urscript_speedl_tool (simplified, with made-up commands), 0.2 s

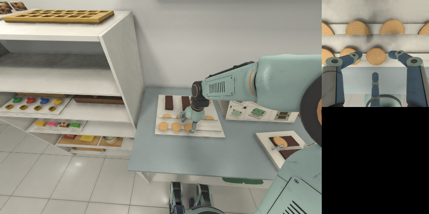R 165 525 317, 0 100 0, 83 0 -55, 70, tips 0 -43 147, 37 21 147, -37 21 147. Base. Camera 1400, 0 76 64, 100 0 0

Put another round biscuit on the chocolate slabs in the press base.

speedl(in_tool([0.009, 0.004, 0.060, 0.00, 0.00, 0.18]), a=5)
rq_move(128)
set_thumb([0.000, 0.000, 0.000])
set_index([0.000, 0.000, 0.000])
set_middle([0.000, 0.000, 0.000])
set_base([0.000, 0.000, 0.00])
